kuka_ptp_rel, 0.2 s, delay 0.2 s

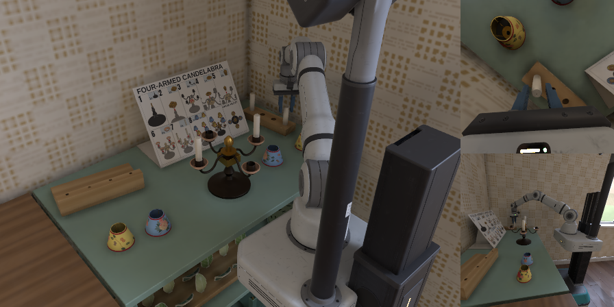R joints 39 60 55 0 64 -2, 612 -456 102, 0 0 -100, 60 80 0, 33. Torso joints 478. Base. Camera -419 694 928, 64 -53 -56, -64 -77 -1

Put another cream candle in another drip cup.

; hold
